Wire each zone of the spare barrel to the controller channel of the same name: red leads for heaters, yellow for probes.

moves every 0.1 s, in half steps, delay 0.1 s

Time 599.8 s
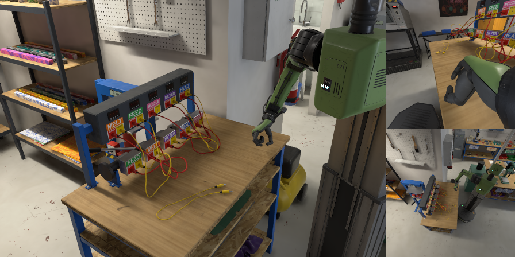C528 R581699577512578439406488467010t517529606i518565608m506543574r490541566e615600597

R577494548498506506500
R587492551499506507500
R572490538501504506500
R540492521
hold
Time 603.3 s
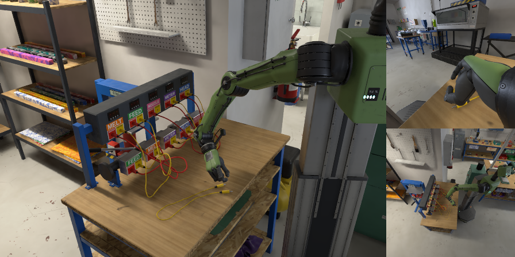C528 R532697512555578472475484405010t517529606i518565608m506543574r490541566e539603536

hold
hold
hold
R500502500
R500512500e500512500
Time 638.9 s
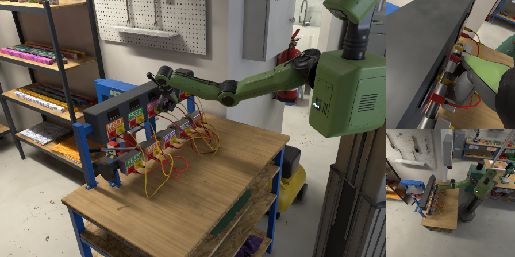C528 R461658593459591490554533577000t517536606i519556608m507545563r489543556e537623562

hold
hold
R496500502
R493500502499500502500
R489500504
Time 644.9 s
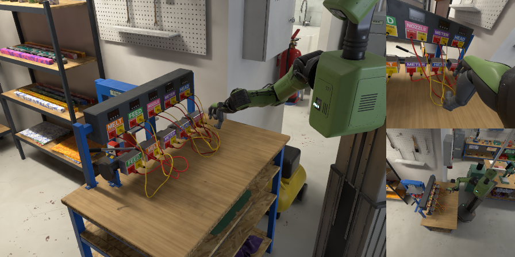C528 R519662569467594508469481593029t516516607i516578608m506544574r490540566e594639593

done
